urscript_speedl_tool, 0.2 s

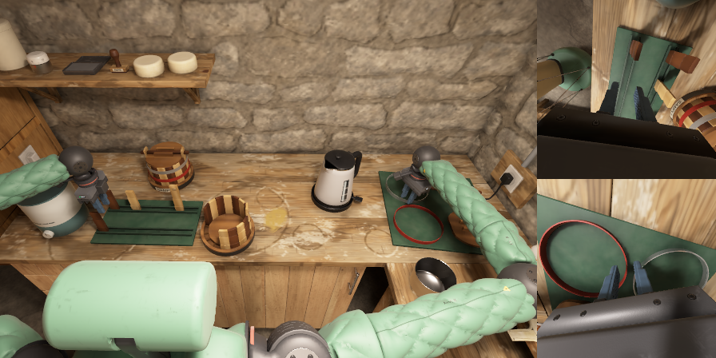R 556 890 803, 0 100 0, -36 0 93, 26. L -579 796 680, 0 100 0, 3 0 100, 28. Base. Camera 1873, 0 70 71, 100 0 0

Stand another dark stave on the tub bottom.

speedl(in_tool([0.000, 0.000, 0.000, 0.00, 0.00, 0.00]), a=5) # right
rq_move(195) # right
speedl(in_tool([0.191, 0.027, 0.014, 0.00, 0.00, 0.00]), a=5) # left
rq_move(189) # left
set_base([0.000, 0.000, 0.00])
